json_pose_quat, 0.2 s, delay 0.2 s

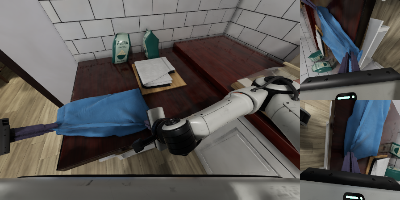R 352 11 890, 51 28 -81, 78 26 57, 3. L 332 441 885, 55 -53 -64, -46 45 -77, 9. Base. Head 0 52. Camera 146 0 1321, 62 0 -78, 0 -100 0
{"right": {"position": [0.352, 0.011, 0.890], "rotation": [0.134, 0.545, 0.781, 0.273], "gripper": 0.003}, "left": {"position": [0.332, 0.441, 0.885], "rotation": [0.166, -0.356, 0.834, -0.388], "gripper": 0.009}, "base": [0.000, 0.000, 0.000], "head": [0.000, 0.900]}

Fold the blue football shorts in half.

{"right": {"position": [0.348, 0.012, 0.883], "rotation": [0.151, 0.538, 0.776, 0.293], "gripper": 0.018}, "left": {"position": [0.330, 0.440, 0.879], "rotation": [0.181, -0.352, 0.818, -0.416], "gripper": 0.008}, "head": [0.002, 0.900]}
